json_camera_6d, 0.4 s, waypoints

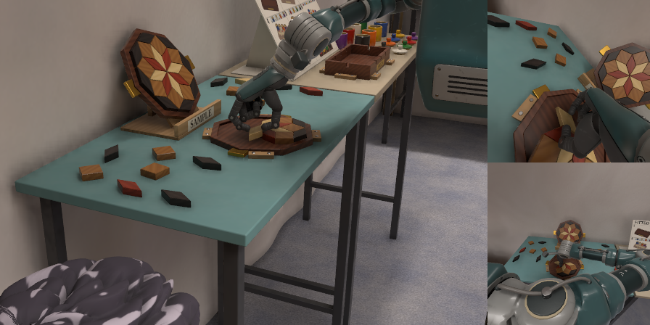R 24 -63 1325, 2 93 37, -100 0 5, 12, tips 18 28 107, 18 64 109, 6 45 63, -10 43 56, -22 42 51. Base. Camera 479, 1 -92 -39
{"arm": {"position": [0.024, -0.063, 1.325], "rotation": [-0.042, 0.375, -0.926, -0.999, 0.001, 0.046], "gripper": 0.012, "thumb": [0.018, 0.028, 0.107], "index": [0.018, 0.064, 0.109], "middle": [0.006, 0.045, 0.063], "ring": [-0.010, 0.043, 0.056], "little": [-0.022, 0.042, 0.051]}, "base": [0.000, 0.000, 0.000]}

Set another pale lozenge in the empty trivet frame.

{"arm": {"position": [0.022, -0.059, 1.326], "rotation": [-0.043, 0.379, -0.924, -0.989, 0.117, 0.094], "gripper": 0.000, "thumb": [0.017, 0.033, 0.104], "index": [0.019, 0.056, 0.105], "middle": [0.006, 0.044, 0.063], "ring": [-0.011, 0.044, 0.055], "little": [-0.021, 0.041, 0.051]}, "base": [0.000, 0.000, 0.000]}
